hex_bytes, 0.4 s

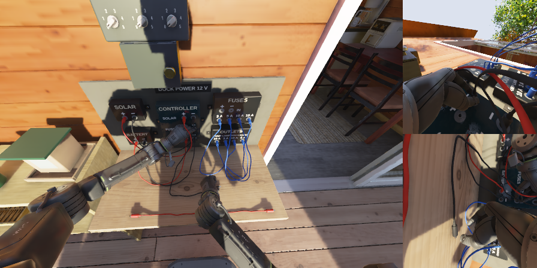R 58 614 288, 56 72 42, -59 0 80, 11, tips 13 23 104, 13 57 105, 5 36 62, -8 34 55, -18 33 50. L -38 466 476, 61 31 73, -50 86 6, 1, tips 15 -29 105, 13 -48 106, 6 -38 52, -9 -36 47, -18 -35 42. Base. Camera 654, 0 71 70, 100 0 0

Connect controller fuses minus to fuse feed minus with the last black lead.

8BE7E68D39027E09F8DAB800800800800800800800800800800800800800800800800800800800800800FFF800800800800800800800800800800800800800800800800800800
